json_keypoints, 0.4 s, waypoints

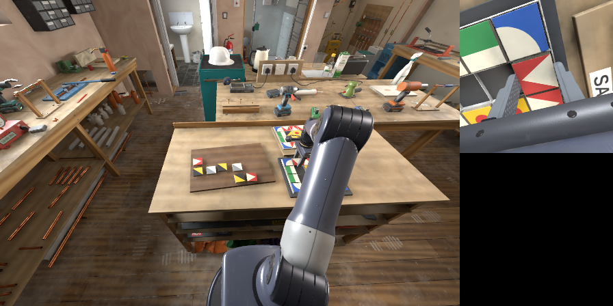R 572 -214 33, 1 0 -100, 100 3 1, 47. Base. Camera 22 152 674, 69 -1 -72, -1 -100 0
{"arm": {"points": [571.5, -213.8, 153.0, 538.8, -214.6, 32.8, 605.8, -212.5, 33.3]}, "base": [0.0, 0.0, 0.000]}

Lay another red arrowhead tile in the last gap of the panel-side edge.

{"arm": {"points": [571.5, -213.8, 153.3, 533.3, -214.8, 33.1, 611.3, -212.3, 33.6]}}
